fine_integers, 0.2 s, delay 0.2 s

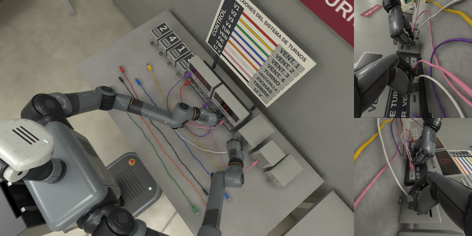R 664 -256 863, 70 -2 -71, 27 93 24, 6, tips 12 29 123, 24 58 124, 6 45 64, -14 43 57. L 669 -83 861, 71 2 -70, -26 93 -24, 7, tips 13 -27 124, 24 -56 123, 6 -45 63, -13 -42 57. Base. Camera 288 -247 1982, 18 24 -95, 80 -60 0
66439,-25597,86325,4431,23253,1496,552,1189,2921,12334,2448,5768,12360,560,4479,6353,-1354,4274,5672,66852,-8263,86124,-4373,23133,-1561,687,1335,-2733,12370,2436,-5633,12348,560,-4509,6339,-1345,-4172,5674,0,0,0

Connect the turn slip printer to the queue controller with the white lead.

65613,-25707,88526,4466,23222,1471,1947,1545,2038,12336,2558,6971,12463,560,4330,7019,-1353,4166,6179,65477,-8133,88812,-4364,23112,-1562,2004,1484,-2100,12323,2547,-7049,12458,560,-4449,6905,-1345,-4071,6188,-23,0,-4
